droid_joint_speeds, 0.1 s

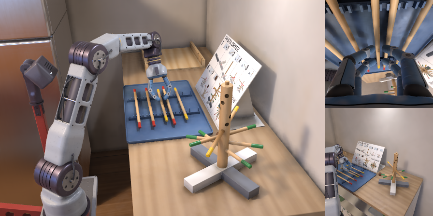R joints -50 27 77 -21 92 53, 713 352 56, 11 -42 -90, 99 1 12, 14, tips 18 -15 147, 18 15 146, -18 15 147, -18 -15 147. Torso joints 69. Camera 568 -958 722, 10 87 -48, 99 -13 -4

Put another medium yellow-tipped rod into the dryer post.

[0.03, 0.02, 0.17, -0.02, -0.12, 0.03, 0.89, 0.000, 0.000, 0.000, 0.000, 0.000, 0.000, 0.000, 0.000, 0.000, 0.000, 0.000, 0.000, 0.000]
